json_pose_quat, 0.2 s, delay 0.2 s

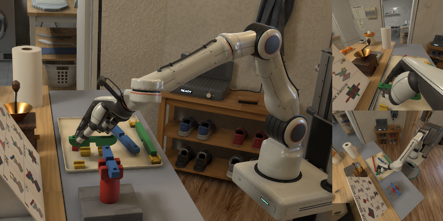R 766 -106 89, 59 -11 -80, -19 -98 0, 4, tips 21 48 176, 23 83 178, 9 63 91, -14 59 81, -31 59 73. Base. Camera 1127 1222 709, -41 -84 -35, -91 41 7
{"arm": {"position": [0.766, -0.106, 0.089], "rotation": [0.028, 0.944, -0.091, 0.316], "gripper": 0.004, "thumb": [0.021, 0.048, 0.176], "index": [0.023, 0.083, 0.178], "middle": [0.009, 0.063, 0.091], "ring": [-0.014, 0.059, 0.081], "little": [-0.031, 0.059, 0.073]}, "base": [0.000, 0.000, 0.000]}

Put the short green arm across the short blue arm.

{"arm": {"position": [0.775, -0.054, 0.165], "rotation": [0.030, 0.945, -0.090, 0.313], "gripper": 0.000, "thumb": [0.023, 0.068, 0.169], "index": [0.026, 0.064, 0.170], "middle": [0.009, 0.063, 0.089], "ring": [-0.014, 0.060, 0.079]}}
